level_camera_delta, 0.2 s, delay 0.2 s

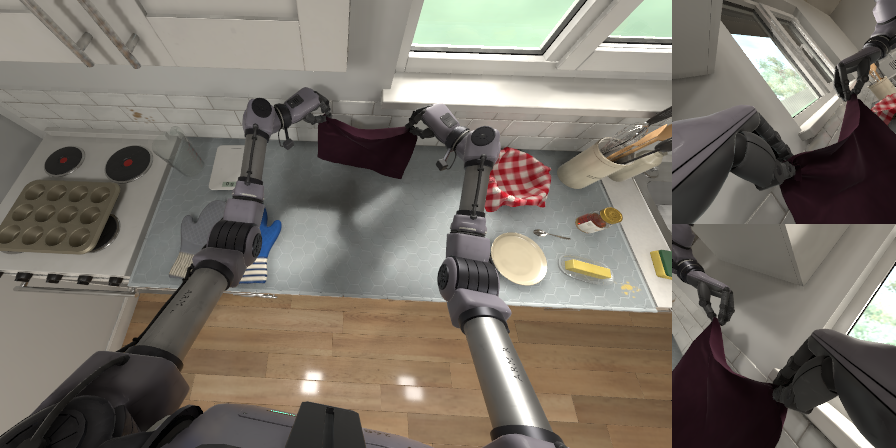R 227 527 526, -40 73 55, -42 -68 60, 0, tips 14 37 124, 21 49 125, 5 48 126, -11 47 122, -28 48 110. L -27 528 569, 56 73 39, -59 68 -42, 0, tips 14 -37 124, 21 -50 125, 5 -48 126, -11 -47 122, -28 -48 110. Base. Camera 798, 0 93 36, 100 0 0

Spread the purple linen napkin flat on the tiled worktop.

R501493509503501501501t504522491i499488495m500493496r500500500l500500500 L501493507502499497500t503479491i499514494m500507496r500500500l500500500 B500500500
